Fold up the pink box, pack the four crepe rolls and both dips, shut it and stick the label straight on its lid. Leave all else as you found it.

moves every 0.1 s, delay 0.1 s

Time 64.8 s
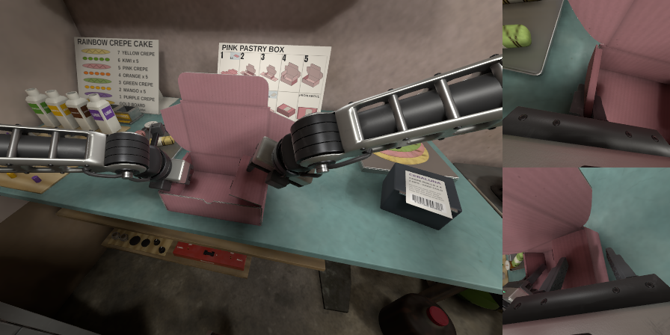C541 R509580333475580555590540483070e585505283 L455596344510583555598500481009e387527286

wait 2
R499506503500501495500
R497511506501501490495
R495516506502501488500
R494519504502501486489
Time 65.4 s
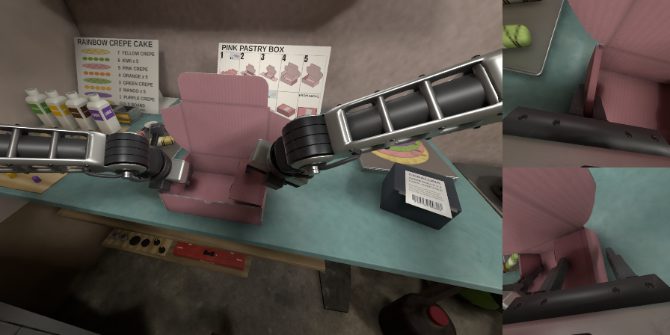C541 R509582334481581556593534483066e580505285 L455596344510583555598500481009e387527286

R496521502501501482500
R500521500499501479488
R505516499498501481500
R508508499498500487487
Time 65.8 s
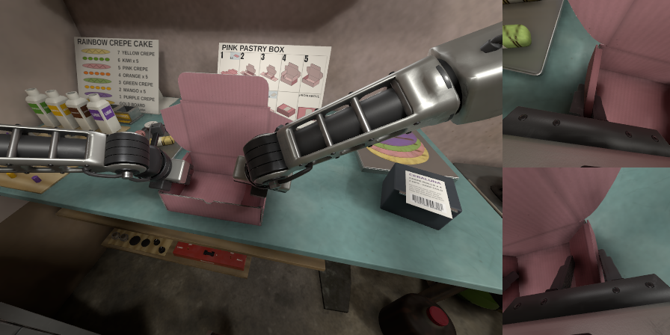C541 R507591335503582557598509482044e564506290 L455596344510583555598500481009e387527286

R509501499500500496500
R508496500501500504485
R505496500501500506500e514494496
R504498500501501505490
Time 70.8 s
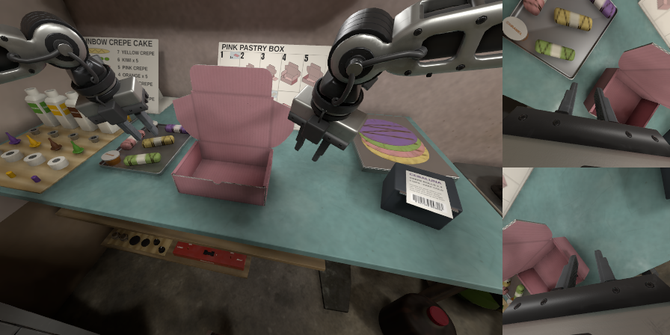C541 R533563332495595532574525437032e592496274 L436564350515594530594477524032e383521278

R513495493489523519500 L485493499481474485500
R508497496493515512500 L489497499486481489500
R504499498496508506500 L493498499491488493500
L496499499
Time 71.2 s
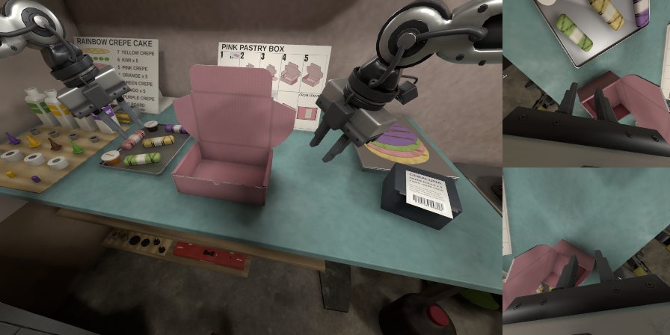C541 R537561329479595522545530416032e602500269 L430561350527595513574470560032e384520278

hold
R500500500500500500500 L500500501500500500500
hold
L500501500
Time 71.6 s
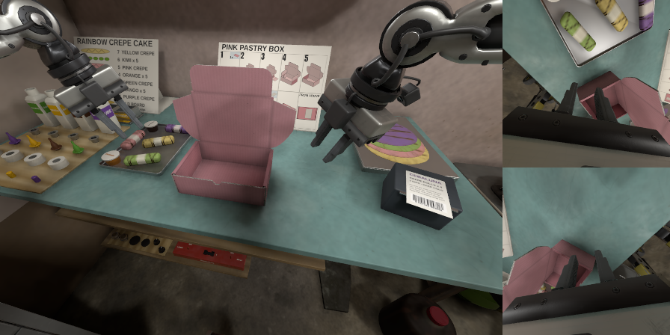C541 R538561329478595522543529415032e602501269 L430561350529595512572470563032e384520279

hold
hold
L499500500
R501500500 L499500499
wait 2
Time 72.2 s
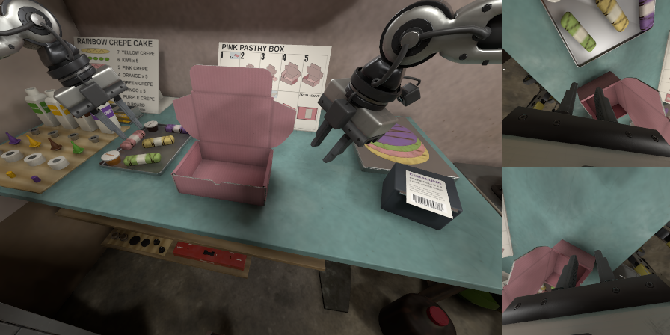C541 R538561329478595522543529415032e603501269 L430561350529595512572470563032e384520278

hold
B504500500
B516500500
B532500500
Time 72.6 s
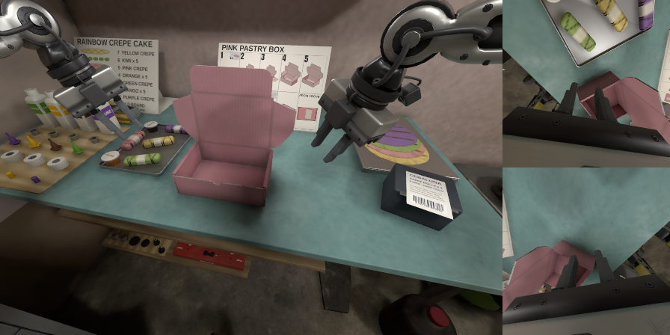C541 R538561329479595522543529415032e603501268 L430561350529595512572470563032e384520278

B544500500
B550500500
B549500500
B540500501
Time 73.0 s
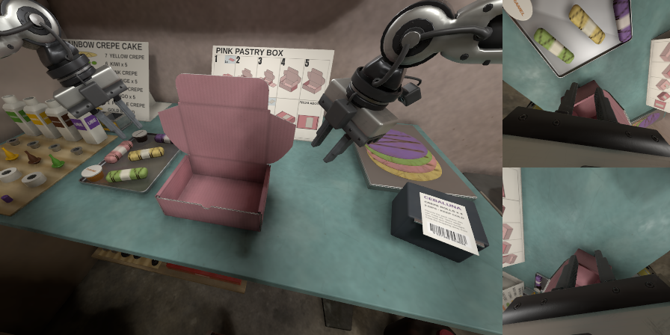C542 R538561329478595522543529415032e603501268 L430561349529595512572470563032e384520278

B526500501
hold
hold
L498500498500499501500 B500500500
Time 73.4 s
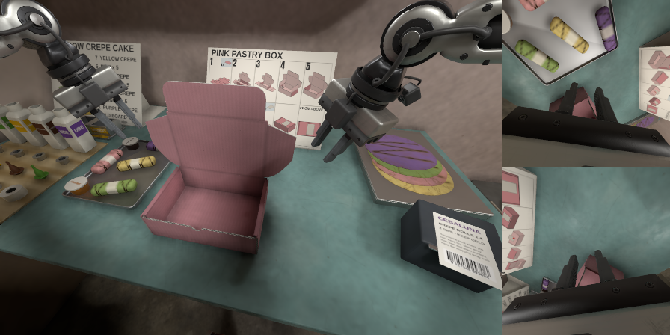C542 R538561329478595521543529415032e603501269 L430561349529595512572471563032e384520278

L487504495501496505500
L473509491501492510505
L459512484501489514500
L451515481502486517510
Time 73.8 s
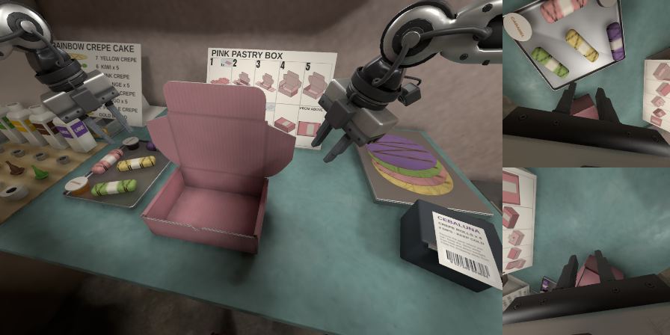C541 R538561329478595522543529415032e603501269 L419564345514598515568479570037e380523273

L447519481502485518500
L446522481502485519510
L452526484502485518500
L461527489501487517522
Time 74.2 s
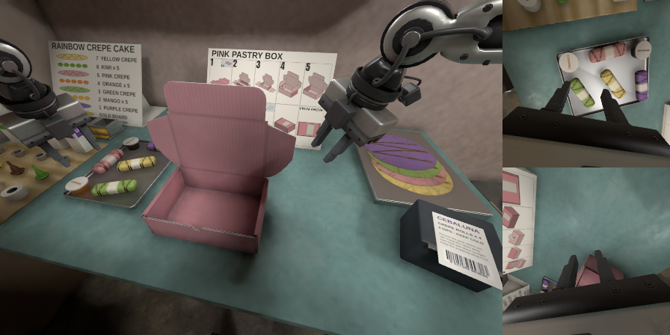C541 R538561329478595522543529415032e603501269 L398572338487597519556492582057e376529264

L473522493501490514500
L484516496501493509500
L492509498501496505500
hold
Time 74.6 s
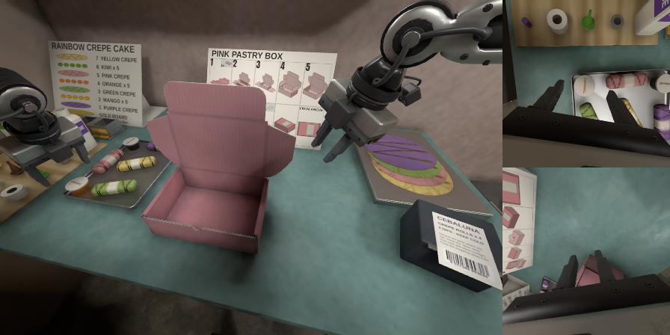C541 R538561329478595522543529415032e603501269 L388581335467593517545499589079e375532261

hold
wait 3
L500499501
hold
hold
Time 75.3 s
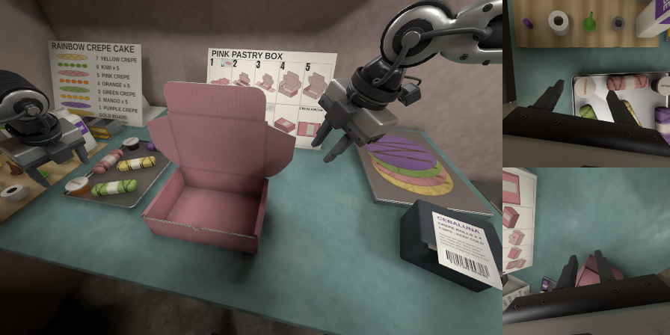C541 R538561329478595522543529415032e603501269 L388581336466593517544500590079e375532261

hold
L500514501
L500527501500500500497
L500530500499499500508
L500524500500500499497
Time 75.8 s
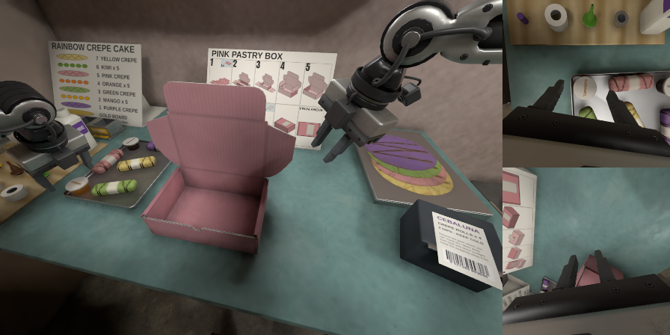C541 R538561329478595522543529415032e603501269 L388587336466593517544500590076e375533261

L501514500
L500505500500500500497
hold
L500500500500500500497
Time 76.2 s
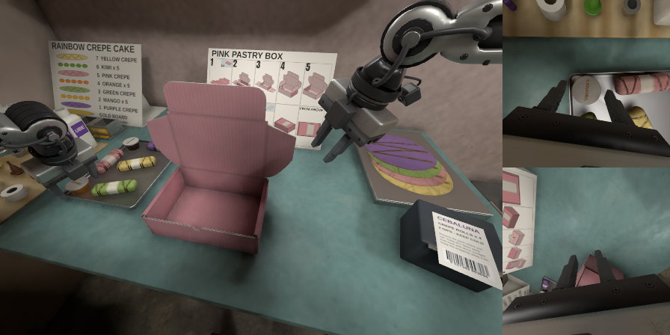C541 R538561329478595522543529415032e603501269 L388594336466593517544500590071e375533262

hold
L500499500500500500497
hold
L500500500500500500497
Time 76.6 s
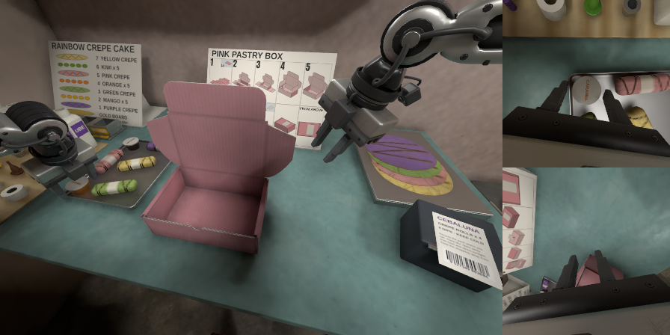C541 R538561329478595522543529415032e603501269 L388594336466593516544500590065e375533262

hold
L500500500500500500497
hold
L500500500500500500497
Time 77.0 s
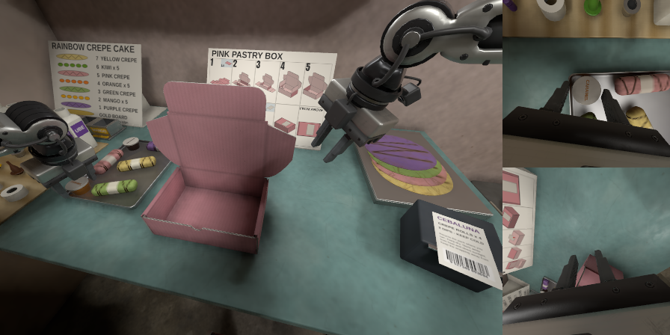C541 R538561329478595522543529415032e603501269 L388594336467593517544500590059e375533262

hold
L500500500500500500497
hold
L500500500500500500497
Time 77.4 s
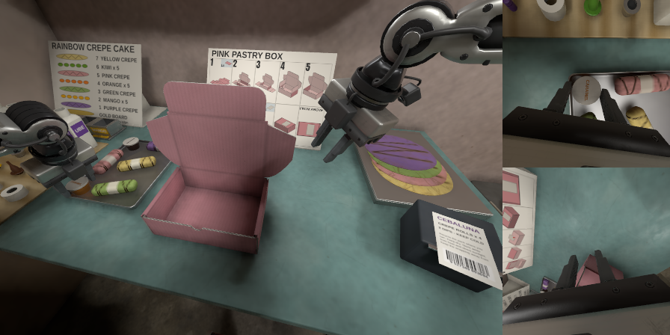C541 R538561329478595522543529415032e603501269 L388594336467593517544500590053e375533262

hold
L500500500500500500497
hold
L500500500500500500497
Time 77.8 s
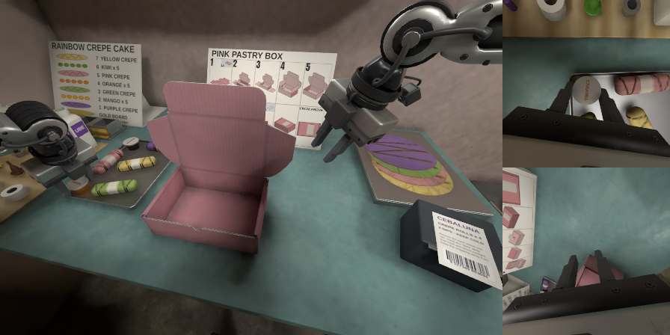C541 R538561329478595522543529415032e603501269 L388594336466593517544500590048e375533262

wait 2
L501485500500502500500
L503469500499506499500
L512458497497515497500
L523456495495524495500
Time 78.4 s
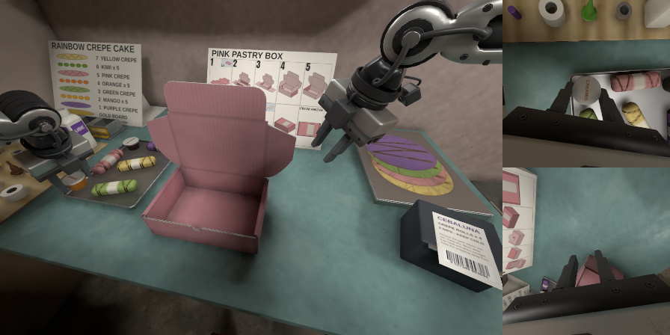C541 R538561329478595522543529415032e603501269 L388587336468593518548500588048e375533261

L539465492494529494500
L552479489494532494500
L559491487494529495500
L561498487495524496500
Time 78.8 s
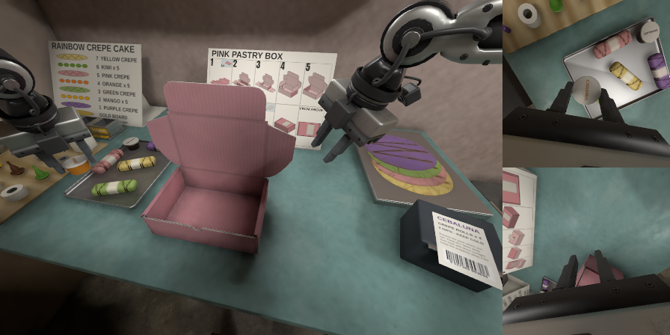C541 R538561329478595522543529415032e603501269 L407572332486597520583500556048e376531263

L563501489499518498500e509482521
L563501490503513500500
L563500491506512501500
L564502491506514501500
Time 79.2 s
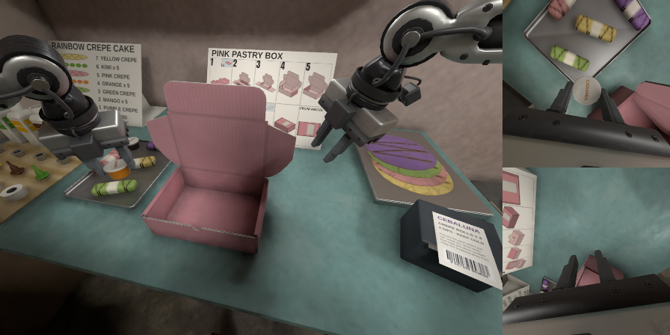C541 R538561329479595522543529415032e603500269 L435571327492597524594500533048e381522274

L564502491507514501500
L564502490507513501500e536475541
L563501490506511501500e545474542
L562501491504509500500e552478540
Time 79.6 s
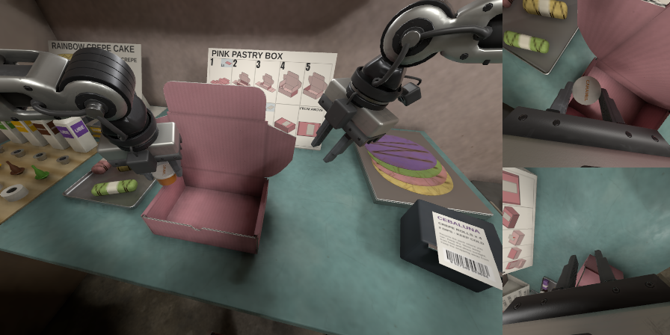C541 R538561329479595522543529415032e603500269 L459572323495594534599500515048e392514288

L556501492502505499500e552483533
L547501493
L534501495500501499500
L521501497
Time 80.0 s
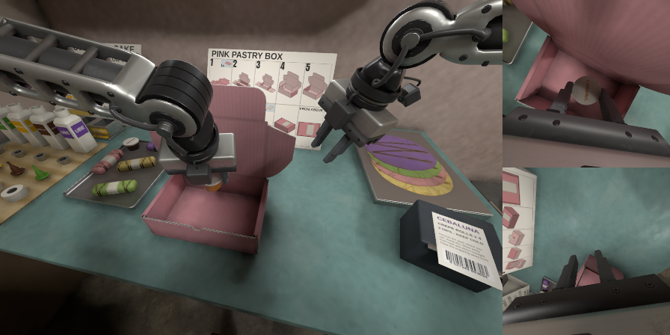C541 R538561329479595522543529415032e603501269 L485572319497593538600500507048e417506304

L510501498
hold
hold
hold
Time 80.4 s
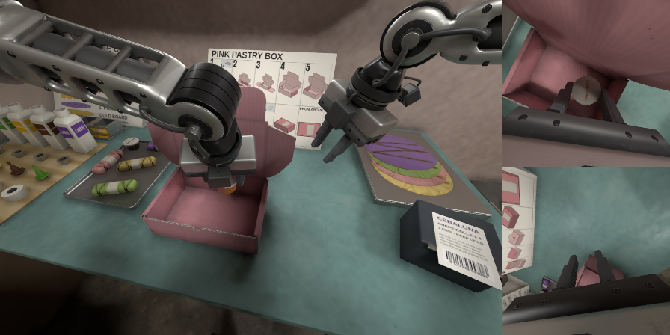C541 R538561329479595522543529415032e603501269 L488573319498593538600500506048e420506305

L501512507
L502526514
L503535517
L503537515
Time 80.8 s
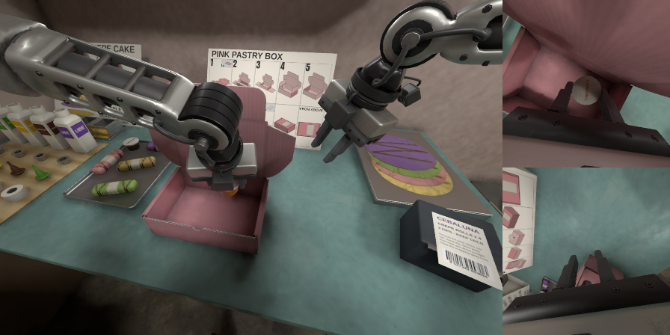C541 R538561329479595522543529415032e603501269 L489582324498593537600500506048e421511308

L502533511
L501526507e507511505
L501514504
L501505501500500500507
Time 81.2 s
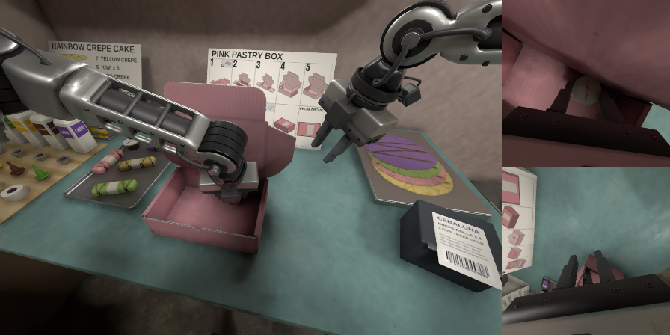C541 R538561329479595522543529415032e603501269 L490593327498593538600500506048e424516310

hold
hold
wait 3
L499486496
L497470492
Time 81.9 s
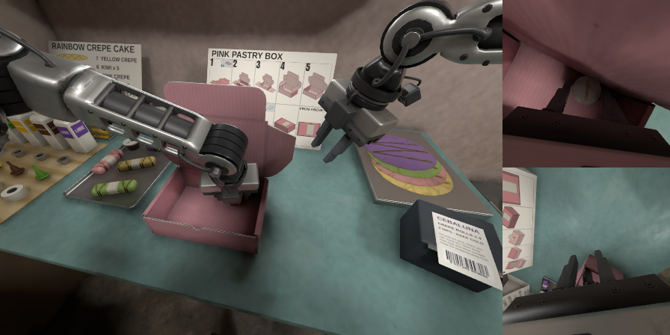C541 R538561329478595522543529415032e603501269 L490594327498593538600500506055e424517310

L492459486
L483457483
L465467490499499500500
L449481498498499500500
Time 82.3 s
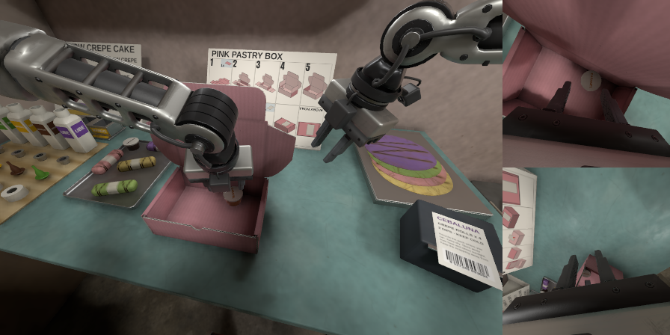C541 R538561329478595522543529415032e603501269 L486578322498593538600499506055e417509305

L440492504496498500500e443513461
L438497507495497500500e446519456
L437499509494497500500e452524454
L436500509493497500500
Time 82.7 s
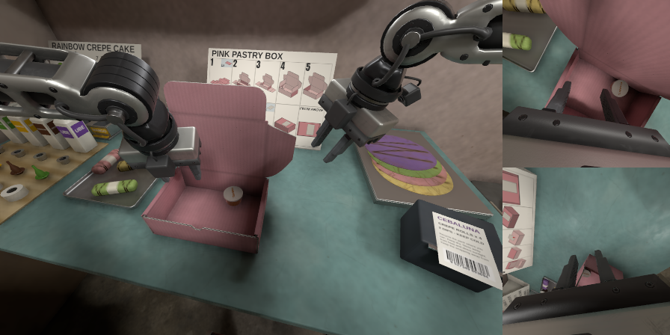C541 R538561329478595522543529415032e603501269 L462572323498594533600499509055e393513288

L437500509493497500500
L437501509494497500500
L437500511495497500500
L440500515496497501500
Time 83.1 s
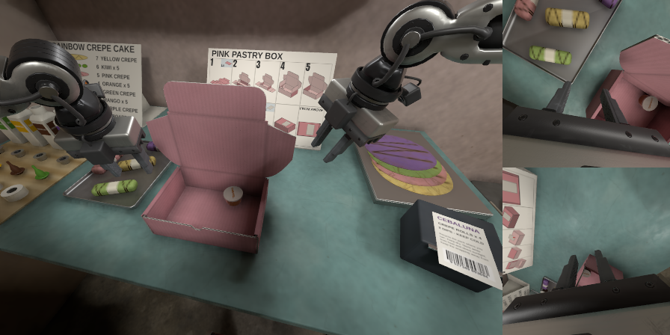C541 R538561329478595522543529415032e603501269 L434572327498597524599499513055e378525270

L455502532499497501500
L470503550502496502503
L477503560504496502500e514483531
L479504562505495502506e517482533
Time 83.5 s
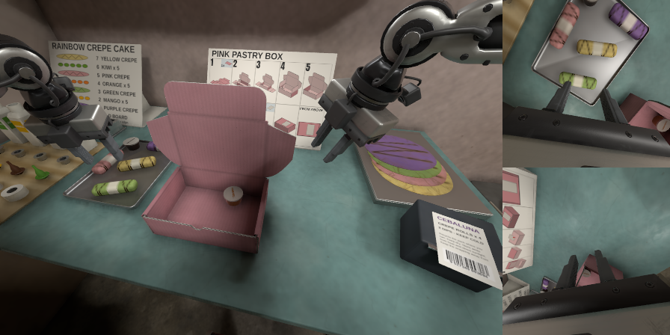C541 R538561329478595522543529415032e603501269 L413572343496598522598499519058e379526271

L478503562507494503500e520484534
L479504561507495503505
L480506558506495502500
L483510553506495502504
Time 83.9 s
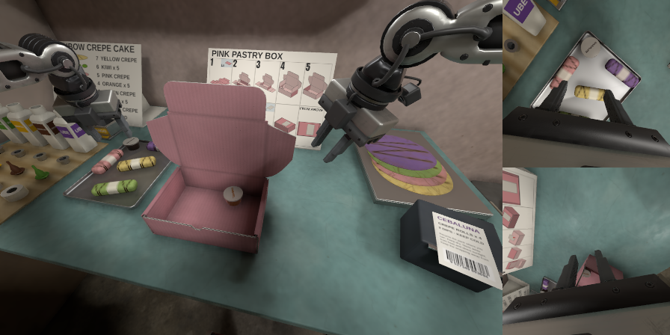C541 R538561329479595522543529415032e603501269 L405574366493596528597500525067e386521282

L488516541506495502500
L493519528505496502508
L497513515
L500506506
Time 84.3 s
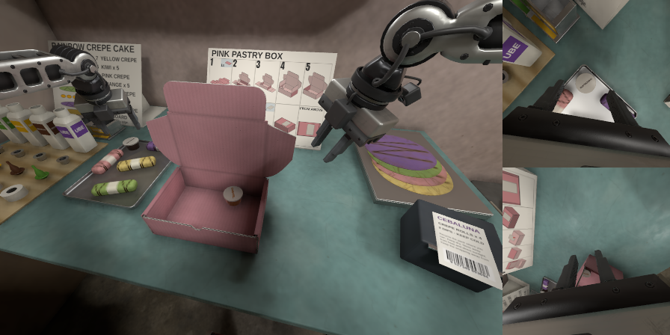C541 R538561329479595522543529415032e603500269 L399581385488593534595500532079e396523295

hold
L500500501501500500500
hold
hold
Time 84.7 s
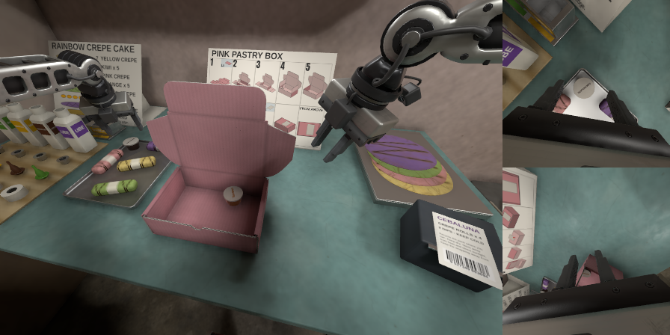C541 R538561329479595522543529415032e603501269 L400581386488593535595500532079e396523295

L500514499
L501527499500500500497
L500530500500500500508
L501525501500500500497
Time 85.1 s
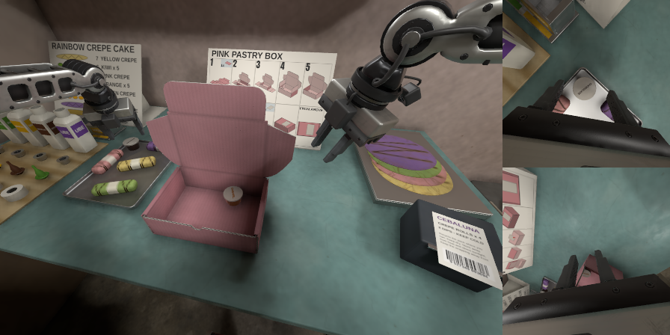C541 R538561329478595522543529415032e603501269 L400587385488593535595500532076e396525295

L500514500
L500504500500500500497
hold
L500500500500500500497
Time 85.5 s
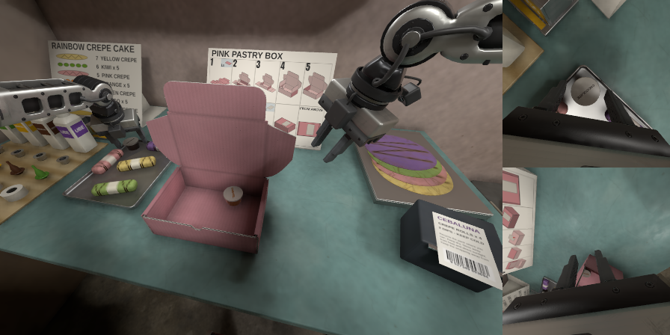C541 R538561329478595522543529415032e603501269 L400594386488593535595500532070e397528296

hold
L500500500500500500497
hold
L500500500500500500497
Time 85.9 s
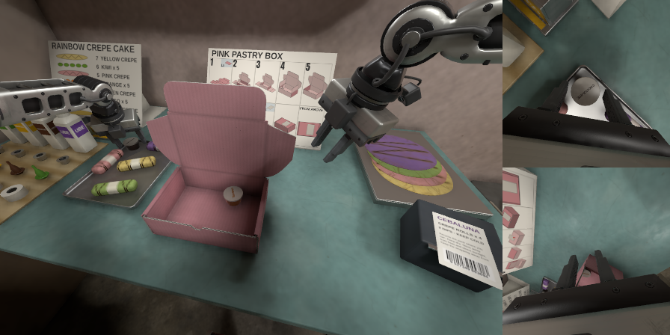C541 R538561329478595522543529415032e603501269 L400594386488593535595500532064e397528296

hold
L500500500500500500497
hold
L500500500500500500497
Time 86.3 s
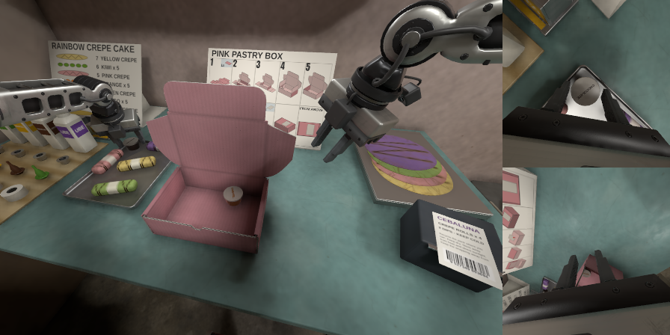C541 R538561329478595522543529415032e603501269 L400594386488593535595500532058e397528296

hold
L500500500500500500497
hold
L500500500500500500497
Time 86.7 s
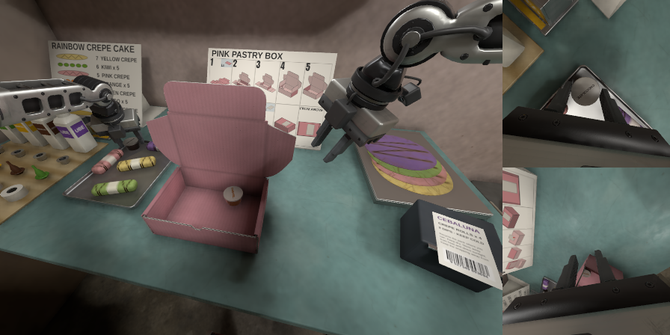C541 R538561329478595522543529415032e603501269 L400594386488593535595500532052e397528296

hold
L500500500500500500497
hold
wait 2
L500486499
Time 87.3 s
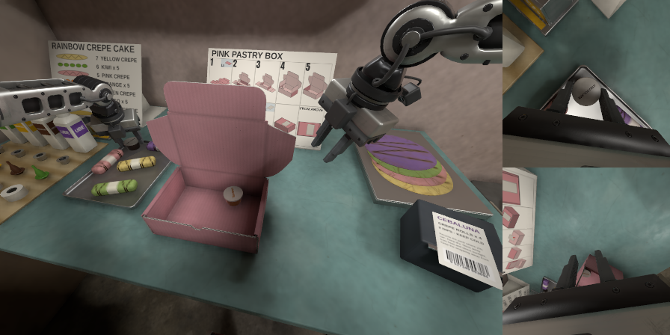C541 R538561329478595522543529415032e603501269 L400594386488593535595500532048e397528296

L501470497
L504457489499501500500
L508454478497502499500e487480482
L512464462496502499500
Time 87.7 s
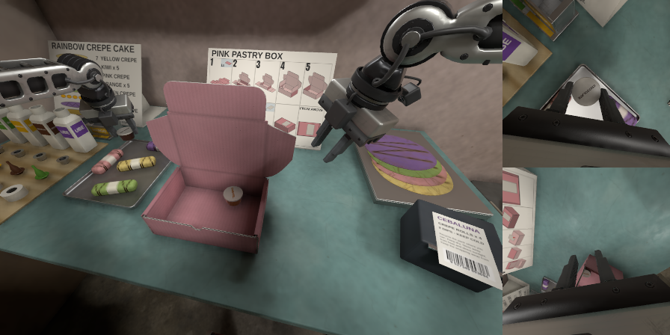C541 R538561329478595522543529415032e603501269 L402577380489593534595500531048e393521291

L516479449495503499500
L518492442494504498500
L520498440493504498500
L521501439493503498500
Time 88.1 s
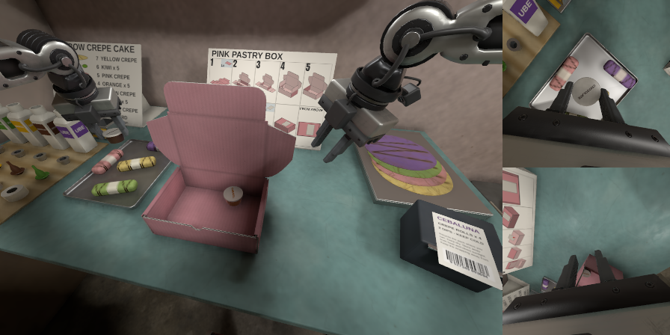C541 R538561329478595522543529415032e603501269 L408572360492596529596500527048e384521280

L521501439493503498500
L522501441494503499500
L526501447496503499500
L541501465500503499500
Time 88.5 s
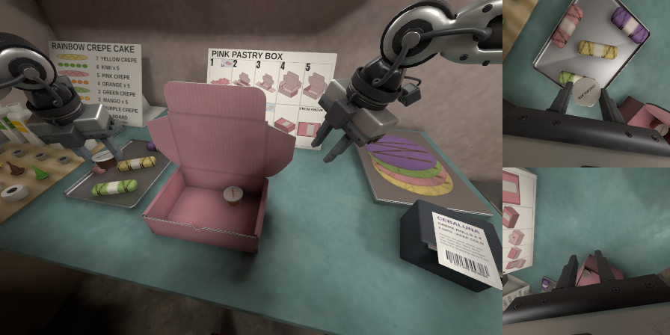C541 R538561329478595522543529415032e603501269 L419572332495598521598500522048e376529265

L556502483504502500500e509485520
L563502491507502502500e517475534
L563501491508503502500e523472539
L563501491507503501500e532471544
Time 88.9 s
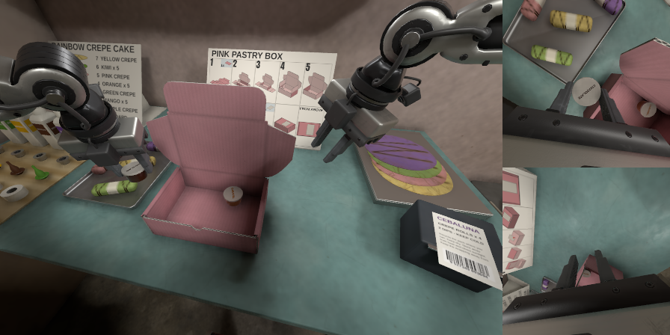C541 R538561329479595522543529415032e603501269 L445572326494595531598501518048e383520277

L561502492506503500500e539471544
L553502493504502500500
L543501494
L529500496
